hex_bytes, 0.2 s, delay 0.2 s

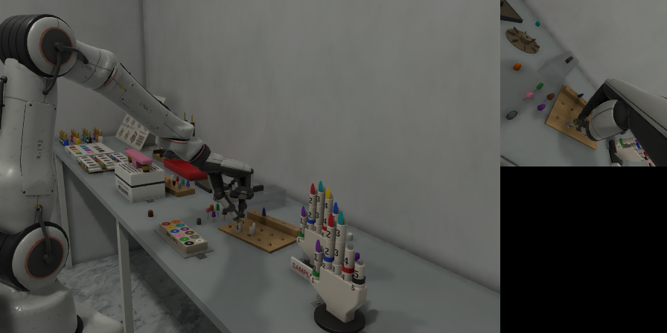R -26 441 1137, 26 96 -12, 79 -14 59, 0, tips 20 58 176, 23 77 178, 9 64 89, -14 60 80, -31 59 72. Base. Camera 508, 0 26 97, 100 -2 0

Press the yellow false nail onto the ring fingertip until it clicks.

7F08017F3800800800FFF7EC7B88117F2849818800800800800800800800800800800800800
